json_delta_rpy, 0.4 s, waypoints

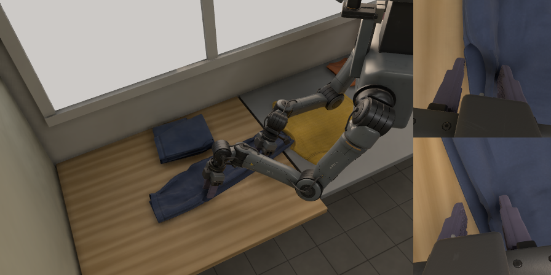R 435 183 37, 34 41 -85, 63 -77 -12, 44. L 589 381 34, 24 31 -92, 59 -80 -12, 44. Base. Camera 202 1236 1355, 27 -63 -73, -95 -30 -9

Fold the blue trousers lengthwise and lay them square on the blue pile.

{"right": {"position": {"x": -1.5, "y": 1.4, "z": 38.4}, "rotation": {"roll": -2.5, "pitch": -3.6, "yaw": -4.4}, "grip": 0.48}, "left": {"position": {"x": -9.9, "y": 3.2, "z": 39.4}, "rotation": {"roll": -1.0, "pitch": -1.4, "yaw": 0.0}, "grip": 0.48}, "base": {"forward": 0.1, "left": 0.0, "turn_left": 0.0}}
